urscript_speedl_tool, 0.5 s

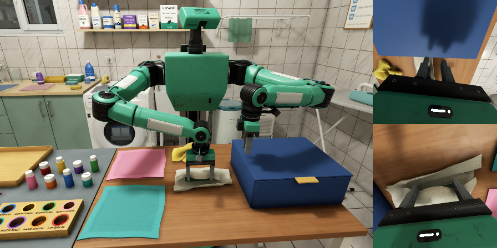R 54 554 750, 0 100 1, -100 0 -6, 84. L 228 408 731, -1 100 2, -8 2 -100, 30. Base. Camera 1391, 0 39 92, 100 0 0

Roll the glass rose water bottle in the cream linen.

speedl(in_tool([-0.032, 0.000, 0.001, 0.00, 0.02, 0.00]), a=5) # right
rq_move(60) # right
speedl(in_tool([0.000, 0.000, 0.000, 0.00, 0.00, 0.00]), a=5) # left
rq_move(186) # left
set_base([0.000, 0.000, 0.000])
